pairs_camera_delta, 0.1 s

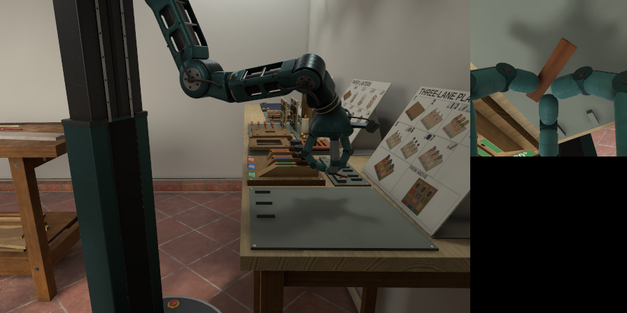R 221 40 773, 2 97 26, -89 14 -44, 12, tips 0 -20 138, 10 6 134, -10 6 134. Base. Camera 321, -1 -96 -26

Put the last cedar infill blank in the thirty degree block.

position x=-16 y=-17 z=+24 rotation rx=+0.5 ry=-8.8 rz=-2.0 grip=-12 thumb thumb_x=+0 thumb_y=+7 thumb_z=-4 index index_x=-2 index_y=-1 index_z=-1 middle middle_x=+2 middle_y=-1 middle_z=-1
